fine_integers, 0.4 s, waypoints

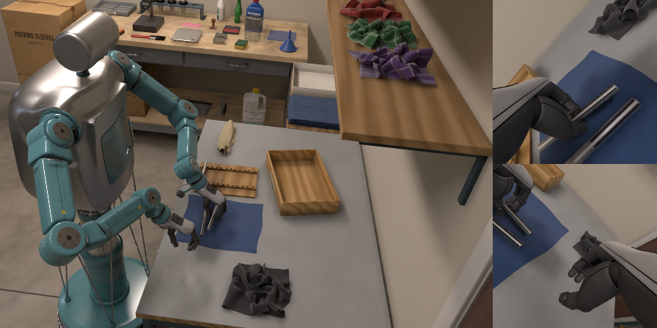R 405 -211 886, 0 0 -100, 100 7 0, 30, tips 15 24 125, 21 69 125, 4 70 126. L 467 1 829, 0 0 -100, -100 1 0, 3, tips 15 -37 125, 21 -55 125, 4 -54 125. Base. Camera 673 -1177 1960, -7 80 -59, 99 13 6
40489,-21068,88648,-21362,-23009,-3,2988,1536,2442,12458,2100,6910,12539,421,6950,12559,46705,67,82931,22080,-22334,-62,269,1502,-3705,12452,2102,-5514,12521,400,-5434,12493,0,0,0

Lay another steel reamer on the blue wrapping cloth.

40478,-21069,88650,-21362,-23009,-5,2971,1553,2429,12460,2099,6838,12495,423,6958,12555,46669,34,81898,22081,-22336,-44,90,1470,-3776,12432,2059,-5402,12493,393,-5319,12456,1,23,0
